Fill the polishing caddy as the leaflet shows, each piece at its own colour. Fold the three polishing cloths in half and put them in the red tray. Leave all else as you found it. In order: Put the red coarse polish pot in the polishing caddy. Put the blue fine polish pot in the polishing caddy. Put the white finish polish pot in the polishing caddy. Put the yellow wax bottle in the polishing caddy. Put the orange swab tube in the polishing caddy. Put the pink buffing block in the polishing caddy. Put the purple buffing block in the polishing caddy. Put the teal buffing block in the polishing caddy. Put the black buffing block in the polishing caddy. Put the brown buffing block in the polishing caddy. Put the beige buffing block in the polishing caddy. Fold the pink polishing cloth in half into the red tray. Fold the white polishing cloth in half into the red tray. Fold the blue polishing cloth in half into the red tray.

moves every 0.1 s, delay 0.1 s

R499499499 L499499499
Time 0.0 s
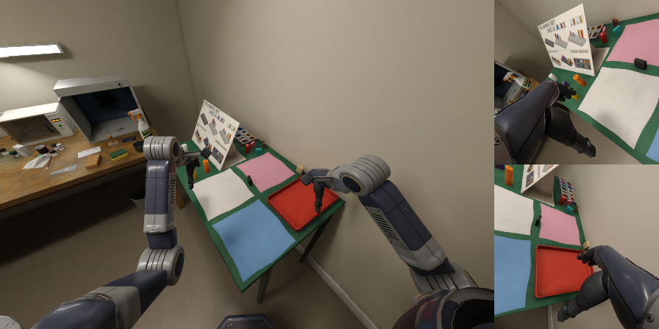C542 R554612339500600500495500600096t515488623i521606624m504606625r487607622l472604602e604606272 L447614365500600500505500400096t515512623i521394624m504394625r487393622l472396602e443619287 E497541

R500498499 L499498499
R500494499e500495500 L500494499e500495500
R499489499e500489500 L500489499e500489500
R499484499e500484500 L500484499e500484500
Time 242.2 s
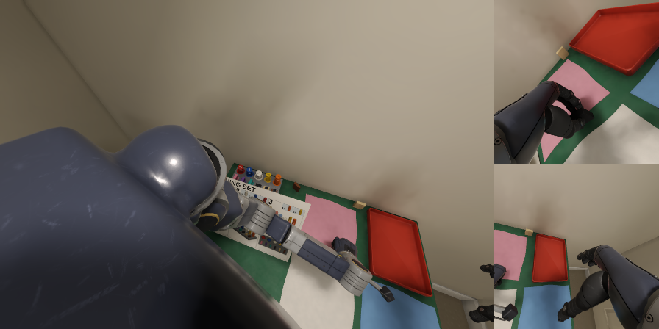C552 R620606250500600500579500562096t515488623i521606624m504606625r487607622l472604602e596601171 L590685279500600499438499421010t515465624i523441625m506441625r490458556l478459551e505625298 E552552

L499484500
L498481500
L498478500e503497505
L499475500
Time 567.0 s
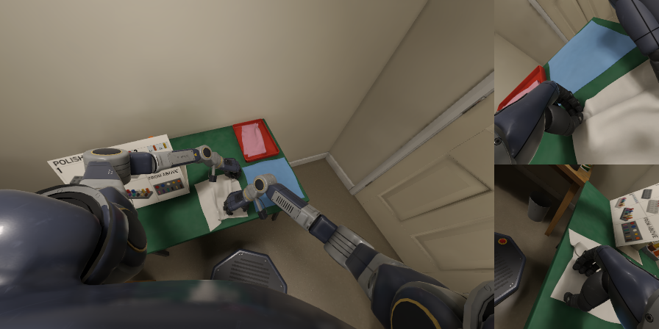C556 R488685311500600500401500483046t515515624i521576625m504577625r487578621l472579610e567624265 L481685355501600500403501477000t517455621i521441625m504444624r488447622l473446609e408590309 E512556

R501503499t500505500i500498500m500499500r500493500l500494499
R502503499t501512498i500494499m500497499
R503503499t502523496i499488498m500493499l500495500
Rt503531491i499482496m500491498r500497500l500498500
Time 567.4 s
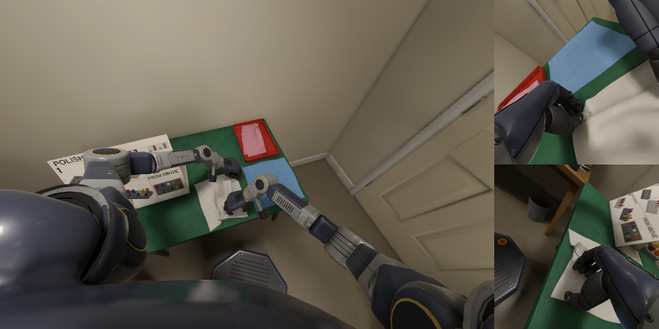C556 R488685311500600500401500484039t515522624i521576625m504576625r487572621l472574609e567624265 L481684355501600500403501477000t517455621i521441625m504445624r488447622l473446609e409590308 E512556

R504503500t502528490i499479495m500490498r500497500l500497500
R505503500t498484504i500503501m500502501r500502500l500502500
R505503500t497477507i501510503m500502502r500501500l500501500
R505503500t498477507
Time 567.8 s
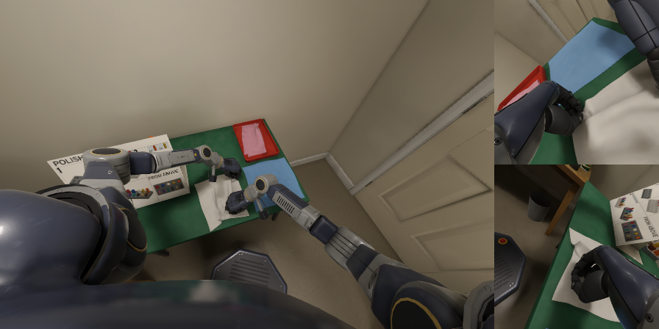C556 R489685311500600500401500484004t517546617i520560622m504569623r487570621l472572609e567624264 L481684355501600500403501477000t517455621i521441625m504445624r488447622l473446609e409590308 E512556

R504504499t499491502i501506502m500499502r500498500l500498500
R504504499t500492502i500505502
Rt500497501i500503501m500500501r500495500l500495500
R505505500t501509498i500497499m500497499l500495500
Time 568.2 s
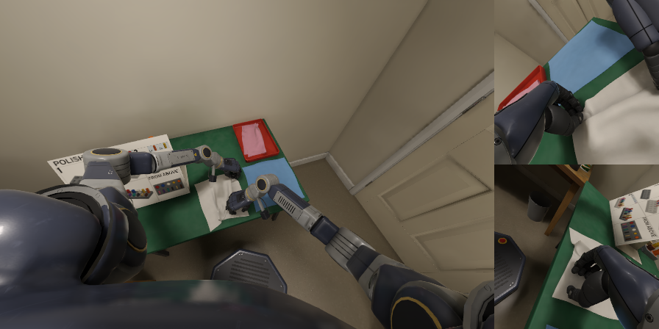C556 R490685311500600500401500484027t515527624i521568625m504572625r487570621l472572609e568624264 L481685356501600500403501477000t517455621i521441625m504445624r488447622l473446609e409590309 E512556

R505505500t502522493i500490497m500493498r500496500
R505504500t504533487i499483495m500489497
R506504500t504530486i499484495m500487497
Rt502518491i499489496m501488497r500498500l500498500
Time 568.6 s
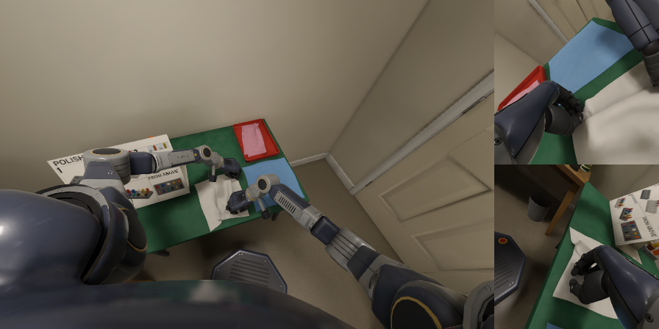C556 R491685311500600500401500483000t517550617i521558622m504568624r487565621l472568609e568624263 L481684355501600500403501477000t517455621i521441625m504445624r488447622l473446609e409590308 E512556

R501499499500500500500t498478508i500506503m500504502r500499500l500499500
Rt499491506i500499501m500502502r500497500l500496500
R500500499t501506498i500491498m500498500r500496500l500496500
Rt504527487i500486495m500492498l500496500
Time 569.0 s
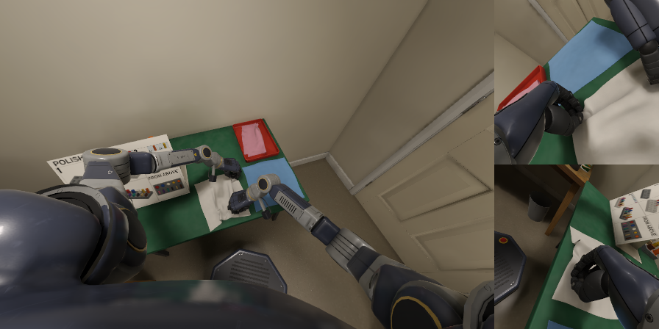C556 R491685311500600500401500483006t515541622i520559624m504565624r487563621l472565609e568624263 L481684355501600500403501477000t517455621i521441625m504445624r488447622l473446609e408590308 E512556

Ri500487495m500492498r500497500l500497500
Rt500483505i500506502m500501502r500501500l501500500
Rt500478506i500509502m500505503r500505500l500505500
Ri500511502m500506502
